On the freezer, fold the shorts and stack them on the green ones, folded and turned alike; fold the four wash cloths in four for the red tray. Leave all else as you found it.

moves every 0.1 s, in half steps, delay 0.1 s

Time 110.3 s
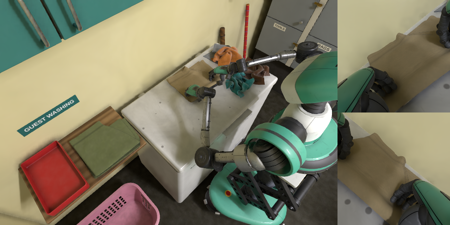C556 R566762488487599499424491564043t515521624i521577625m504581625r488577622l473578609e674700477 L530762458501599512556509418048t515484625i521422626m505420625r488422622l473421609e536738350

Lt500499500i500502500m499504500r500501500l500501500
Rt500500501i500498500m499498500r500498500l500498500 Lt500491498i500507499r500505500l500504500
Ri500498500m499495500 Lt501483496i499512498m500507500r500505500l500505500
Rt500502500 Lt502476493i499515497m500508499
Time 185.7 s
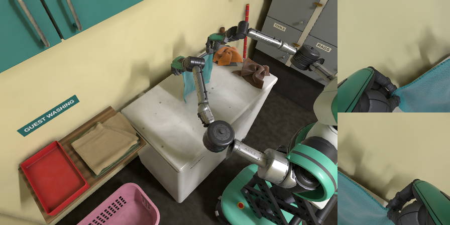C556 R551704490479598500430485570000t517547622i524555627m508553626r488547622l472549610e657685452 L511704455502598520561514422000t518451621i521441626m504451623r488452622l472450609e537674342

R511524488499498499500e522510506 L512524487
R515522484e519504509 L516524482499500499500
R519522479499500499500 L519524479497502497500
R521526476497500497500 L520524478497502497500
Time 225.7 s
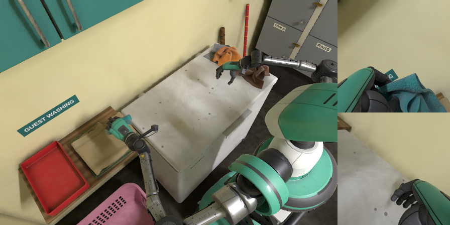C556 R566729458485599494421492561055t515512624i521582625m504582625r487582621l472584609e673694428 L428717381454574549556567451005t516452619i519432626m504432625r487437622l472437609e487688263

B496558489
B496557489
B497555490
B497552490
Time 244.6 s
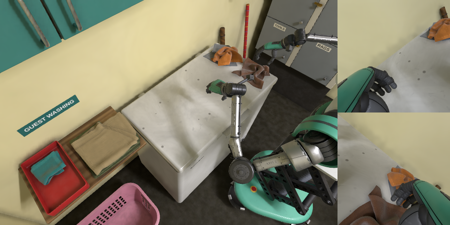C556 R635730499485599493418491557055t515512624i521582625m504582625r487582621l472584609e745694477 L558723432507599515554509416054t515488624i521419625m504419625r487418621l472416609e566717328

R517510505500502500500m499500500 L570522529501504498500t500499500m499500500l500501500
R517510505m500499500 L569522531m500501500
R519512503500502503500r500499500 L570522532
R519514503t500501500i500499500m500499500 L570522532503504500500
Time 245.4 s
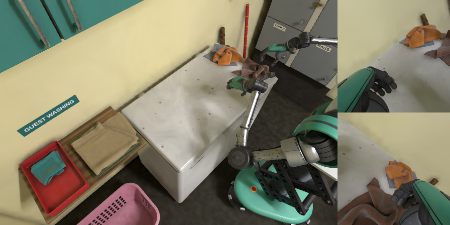C556 R643736501483598494420490560052t515513624i521580625m504580625r487581621l472583609e754692473 L590734447508598516551510415052t515487624i521420625m504420625r487419621l472418609e572728347

R517512505502502501500 L569522537
R519514503500504503500 L569522537503502500500
R519516503 L569520537502504501500
R516516503500504500500 L568520538502504501500e524510548
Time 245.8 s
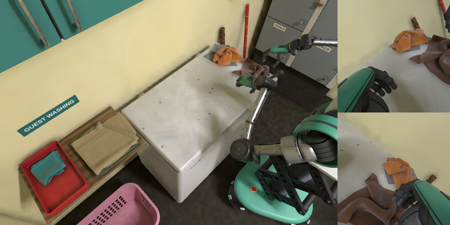C556 R646739502482598494422489561051t515514624i521580625m504579625r487580621l472582609e757691471 L605739455509598517549511414051t515486624i521420625m504420625r487420621l472418609e578733357

R514518505502504501500 L566520540503502500500e527508548
R516520503500504503500 L567522542503502500500e533510547
R517518505500504503500 L567520545503502500500
R516518503500504503500 L565520547503502500500
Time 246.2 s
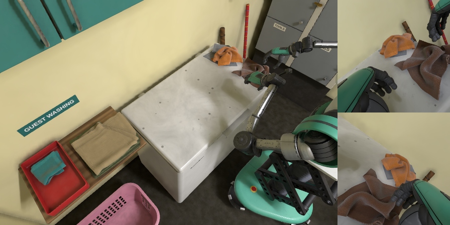C556 R650743503480598495424488564051t515514624i521580625m504579625r487580621l472582609e760690469 L619743465509598518548512413051t515486624i521420625m504420625r487420621l472418609e585734368

R516520503502504501500 L565520547503502500500
R516522503502504501500 L565520547503504500500
R514520505500504503500 L560518544
R509512502 L537510527503502500500
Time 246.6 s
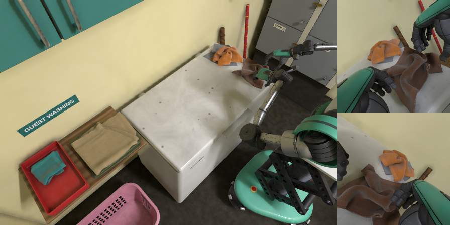C556 R653748504478598496426486566051t515514624i521580625m504579625r487580621l472582609e762689467 L633748475509598519546513412051t515486624i521420625m504420625r487420621l472418609e594735378

L513502509
L501500498
R498500499
R500500500
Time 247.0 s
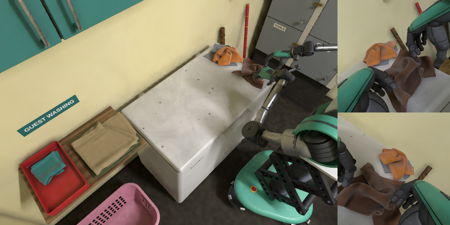C556 R653748504478597496426486566051t515514624i521580625m504579625r487580621l472582609e762689467 L635748476509598520545514412051t515486624i521420625m504420625r487420621l472418609e595735379

L500500500
R502500501
R502500501
hold
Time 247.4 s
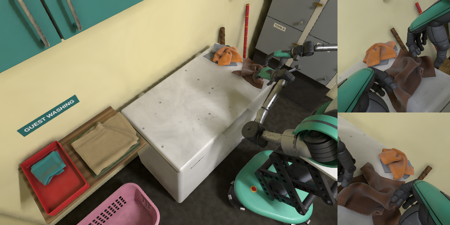C556 R653748504478597496426486566051t515514624i521580625m504579625r487580621l472582609e762689467 L635748476509598520545514412051t515486624i521420625m504420625r487420621l472418609e595735379

hold
R501516490498504499500t500502500i500498500m500499500r500499500l500499500 L502518494504496501500t500498500i500502500m500502500r500502500l500501500
R502534483498506499500t500507500i500496500m500498500r500497500l500497500 L505536488507492504500t500493500i500504500r500503500l500502500e499514480
R503540479498506499500t500502500i500498500r500498500l500499500 L506542487507492504500t500498500i500502500r500502500
R503536481500506497500t500506500i500497500m500498500r500497500l500497500 L504536490506494502500t500492499i500504500m500503500r500503500l500503500
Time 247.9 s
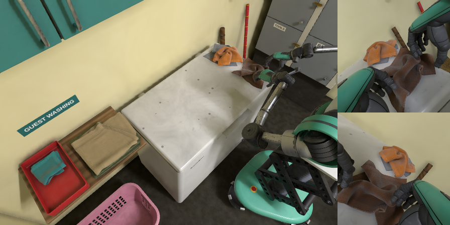C556 R654753502479598496428487568045t516518624i521577625m504578625r487578621l472580609e762690467 L635753475507597524548518414045t515482624i521423625m504422625r487422621l472420609e595738376

R501530487t501517497i500491499m500494499 L504532493504494501500t501482496i500510499m500506499
R501526493500502500500t500502500i500499500m500499500 L502526494t500498500i500501500m500501500r500503500l500503500
R501522496t499495500i500501500m500499500 L503524497t500506501m499500500r500501500l500501500
R501518498 L500518500m500499501
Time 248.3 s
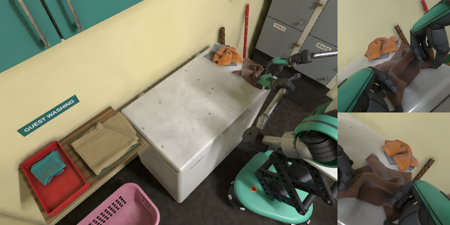C556 R654760500479598496430488570033t516526623i521573625m504575625r487576621l472578609e761691467 L636760473505596526551520416032t515474623i521428625m504425625r487425621l472423609e596740373

R500514500 L500514500r500499500l500499500
R500510500 L498510499
L498506499
Rt500500501i500500501
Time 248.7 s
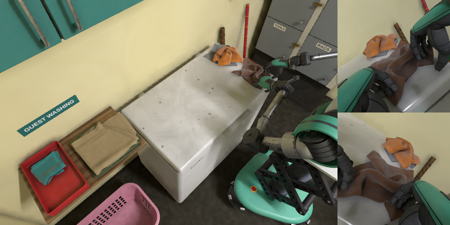C556 R654762500479598496430488570041t515519624i521575625m504575625r487576621l472578609e761692468 L636763473505596526551520416041t515481624i521425625m504425626r487424621l472422609e597741372

Rt500499501
hold
Rt500501500i500498500m500498500r500498500l500498500 Lt500498500i500502500m500502499r500502500l500502500
Rt501505499i500496499m500499500r500493500l500493500 L502500501t500494499r500506500l500506500
R501502498t501513498i500492499m500497500 L504502498t500498500m500503500r500502500l500501500
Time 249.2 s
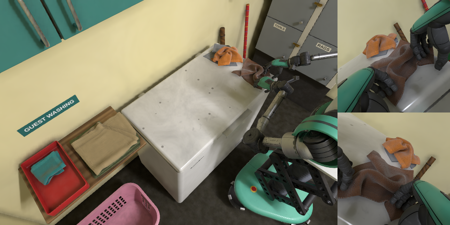C556 R654762500479598496430488570039t515520624i521574626m504574625r487574621l472575610e761692468 L636763473505596526551520416038t515480624i521426625m504426625r487426621l472424609e597741372

Rt502526493i500486497m500494498r500495500 Lt500494499i500503500m500501500r500505500l500505500
R501500498t502528491i500484496m500492498r500497500l500497500 L503500497t500493499i500504500m500502500
R503498497t503526489i500484495m500490497r500496500l500496500 L503498497r500504500l500504500
Rt498485506i500505503m500499502r500498500l500498500 L503498497t500494499i500503499m500503499r500503500l501503500
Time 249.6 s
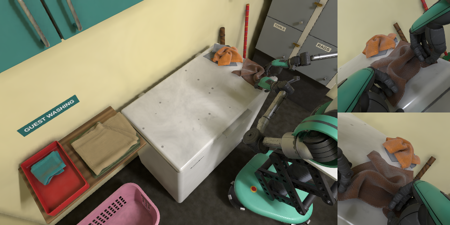C556 R654762499479598496430488570000t517549616i521558622m504565623r487567621l472569610e761692467 L636763473505596526551520416029t515473623i521430625m504428625r487431621l472429609e597741372

Rt498484507i500506503m500504502r500496500l500496500 L503498497t500494499i500504499m500503499r500503500l501503500
Rt498482507i500506503m500502503r500498500l500498500 L504498495t500494499i500504499m500503499
R501498498i500501501m500498501 Lt501493499i500503500m500503500r500502500l500502500
Rt500499501i500499500m500498500r500498500l500498500 L503498497i500502500r500502500l500502500
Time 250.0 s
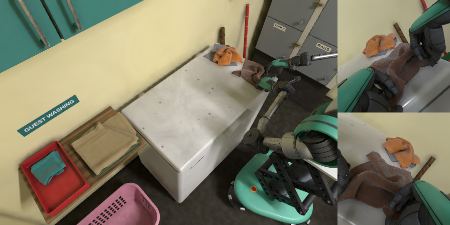C556 R655762499479598496430488570019t515531624i521564625m504566626r487564621l472566610e761691467 L637763472505596526551520416019t516467622i521434624m504432624r487434621l473432609e597742372

Rt501500500i500499500r500497500l500497500 Li500502500m500502500r500502500l500502500
Rt502516495i500492497m500496498r500495500l500495500 L501498498t499506502i500499501m500500501r500502500l500502500
Rt503529488i499485495m500492497 Lt499503502i500501501m500503501r500505500l500505500
Rt505538479i499479491m501489495 L501498498i500502501r500504500
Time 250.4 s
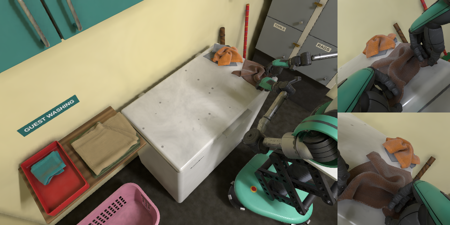C556 R655762499479598496430488570000t516545620i521556623m504562624r487560621l472562610e761691467 L637762472505596526551520416020t515468624i521435625m504433625r487437621l473435610e597742372

Rt504527484m501491497 Lt500498501i500504500m500505500
Rt504521488i499483493r500498500l500498500 Li500505500m500505500
Rt504518490i499483493 Lt500496499i500503499m500501499r500502500l500502500
Rt500484507i500504502m499506503r500501500l500501500 Lt501485495i499508498m500504499r500504500l500503500
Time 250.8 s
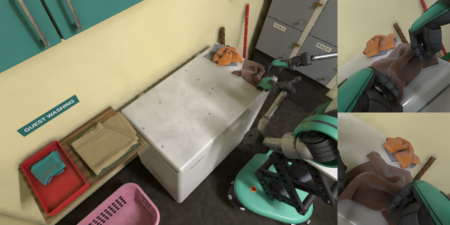C556 R655762499479598496430488570000t515553617i520558624m505556622r487558621l472560610e761691467 L638762472505596526551520416012t515466624i521440625m504438625r487440621l473439609e597742372

Rt500483507i501502502m499503503r500501500l501501500 Lt500498500i500502500m500502500r500501500l500501500
Rt500489506i500502501m499504503r500498500l500498500 Lt500498500i500501500m499500500r500502500l500501500
Rt500493502i500499500m500498501r500499500l500499500 Lt501487495i500507497m500504498r500502500l500502500
Ri500499500m500498500 Lt500502500i500499500m500500501r500501500l500501500
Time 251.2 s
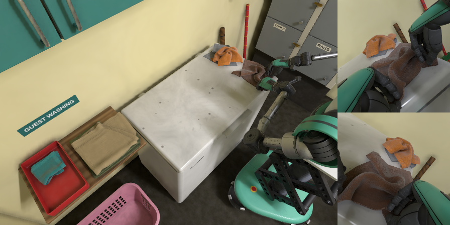C556 R655762499479598496430488570006t515539624i521559625m504560625r487557621l472559610e761691467 L638762472505596526551520416000t516458622i521444624m504440624r487443622l473441610e597742372

Rt500499500i500498500m500497500r500499500l500499500 Lt501490496i500505498m500504499r500502500l500503500
Rt500505499m500499500r500496500l500496500 Lt503478489i499513495m500506498
Rt501516494i500494497m500497498 Lt505468480i499519491m500510495
Rt503526489i500488495m501494497 Lt500510504i500497502m500499502r500499500l500498500
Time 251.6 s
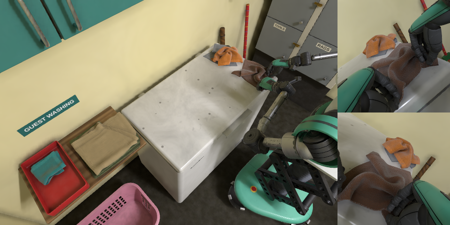C556 R655762499479598496430488570000t515543623i521556624m504557625r487554621l472556610e761691467 L637762472505596526551520416000t514450619i520444624m504446623r487445622l473444610e597742372

Lt501506503i501501500m500498502r500501500l500501500
Ri499490496 Lt503491497i501509497m501502500r500502500
Rt500491504i499501501m500501502r500498500l500497500 Lt500504503i500503501m500502501r500502500
Rt500494504i499498501m499498502r500496500l500494500 Lt500503503i500502501m500503501r500505500l500506500
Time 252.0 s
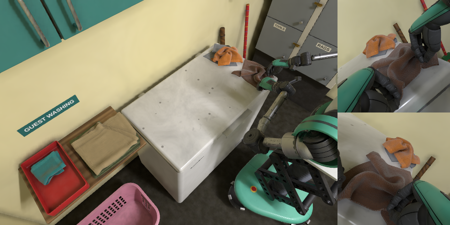C556 R655762499479598496430488570000t515548621i521556625m505555624r487553621l472555610e761691467 L638762472505596526551520416000t515454622i521444625m504446625r487446622l472444610e597742372

Rt500496503m499497501r500495500l500494500 Lt500502502i500505500m500503500r500505500
Rt500501501i500496500m500495500r500495500 Lt500497500i500507499m500505500r500505500l500506500
Rt500504500i500495500m500494500 Lt500496500m500505500r500504500
Ri500494500m500494500 Li500507498m500505500r500502500
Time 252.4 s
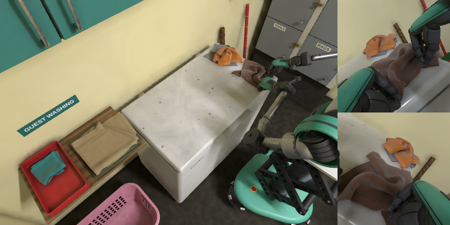C556 R655762499479598496430488570000t515543625i521554626m504551626r487548622l472549610e761691467 L637762472505596526551520416000t514458625i521448626m504449626r487452622l472451610e597742372

Ri500493498 Lt502488496i499509497m500504498
Rt501510496i499493497m501495497 Lt504470486i498517492m501508495
Rt504530487i498484493m501491495 Lt507455474i496526486m501513492
Rt507545475i497477488m502488492 Lt508456473i497528485m501513493
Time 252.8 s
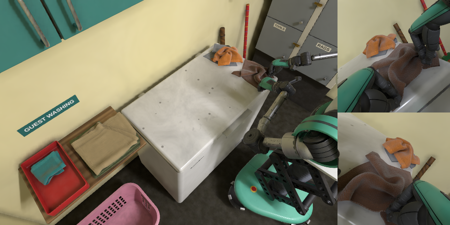C556 R655762499479598496430488570000t514543625i522549625m504547625r487547621l472549610e761691467 L637762472505596526551520416000t513453624i520448626m505451625r487453622l472452610e597742372

Rt508547472i496476487m502487492
Rt508543474i495478488m503488493 Lt507460475
hold
hold
R499492504t508538475 L490490502498498499500
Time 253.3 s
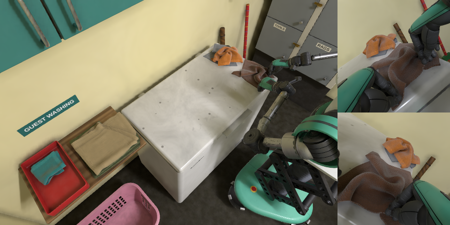C556 R655762499479598496430488570000t513552623i522548625m502547625r487547621l472549610e761691467 L638762472505596526551520416000t514451624i522449626m505450626r487453622l472452610e597742372

R498482509498500499500 L479480503497498497500
R495474512 L473474503494498498500e483484507
R494472510498500499500 L472474502494498498500m500514492
R495474506 L475472502494498498500
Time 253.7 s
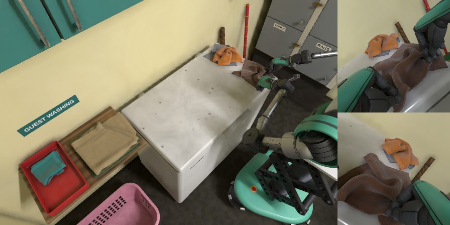C556 R654759500480598495430489570000t513552623i522548625m502547625r487547621l472549610e761691467 L634759472506597524552517417000t514451624i522449626m505450626r487453622l472452610e595740372

R499474502 L474472499494498498500
R499472502 L476472497t501505501i499501499m500499499r500496500l500498500
R500472500500500497500t501493502i500502501m501503500r500504500l500502500 L477472496496498499500t501507500i500499500m499499500l500496499
R498472499t501491501i500503501l500504500 L474470496496498499500t500506500m499498501
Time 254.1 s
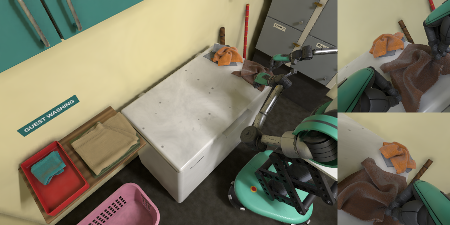C556 R654752501481598495430490571000t513552623i522548625m502547625r487547621l472549610e761690467 L628753471508598520554513417000t514454624i522447626m504450625r487451622l472451610e592737374

R498470499500498497500t500492500i500502500 L474470496496498499500t500493496i500507498m499502500l500497500
R497470497t500493500i500501500 L474472493t501490496m500502499
R497470497t500501498i500497499m500501500 L475472492497498500500t500498499i500503499m500501499
R497470497500498500500t499498500i501499500 L474470493496498499500t500500499i499501500
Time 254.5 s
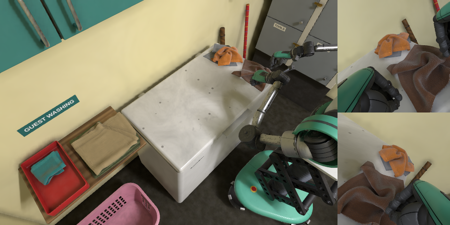C556 R653746501482598495429491570000t514548622i523551625m503549625r487551621l472553610e762689467 L622746470508598518555511417000t514455623i523449626m503450626r487449622l472447609e590735374

R497472497501498498500 L477470493
R497482497t499497500m499502501 L486482495t500498499i499502500
Ri500501500
Rt498497500
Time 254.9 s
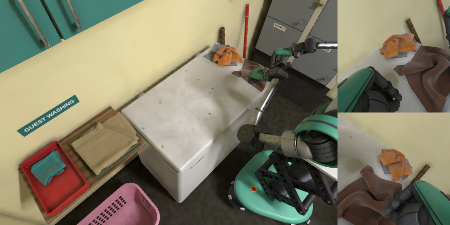C556 R653741500483598495428491569000t514548621i524550625m503549624r487551621l472553610e761688467 L619742469509598516556509417000t513456623i522449626m503450625r487449622l472447609e588733374

hold
Ri501501500 Lt501497499
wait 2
R498498499
hold
Rt498497500
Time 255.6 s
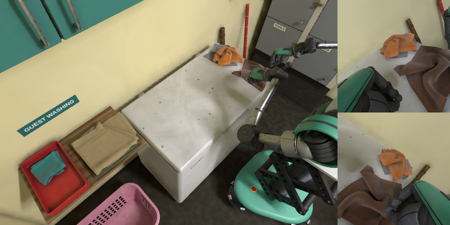C556 R653741500483598495428491569000t514548620i525551625m503549625r487551621l472553610e761688467 L619742469509598516556509417000t513457623i522450626m503450625r487449622l472447609e588733374

Li500501500m501501500
hold
R504500498500498500500t498496501i500500501m499503502 L506500500t500498499i501500500
R510500498502496501500t498493502i500503502m499506502r500503500l500503500 L516500503503500503500t500503500i501496501m500498500r500497500l500497500
R513502498503496503500t498486502i500508502m499510502r500508500l500507500 L523500504505502504500t500508501i501494501m500494500r500494500l500494500
